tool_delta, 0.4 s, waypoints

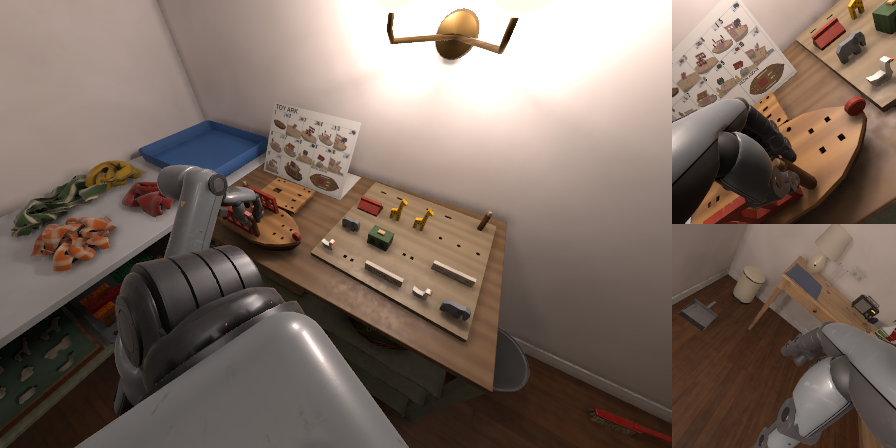R 562 272 -192, 0 100 0, 86 0 -50, 96, tips 17 -13 122, 29 106 123, 6 107 125, -18 107 121. L -245 477 480, 1 100 2, -54 2 -84, 9, tips 17 -34 123, 25 -59 125, 6 -59 125, -14 -43 56. Base. Head 52 46. Camera 613, 0 72 70, 100 0 0

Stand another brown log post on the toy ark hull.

R500500500t500500500 L500500507500500500491t501484495i499509497m500508497r500500500 B500500500
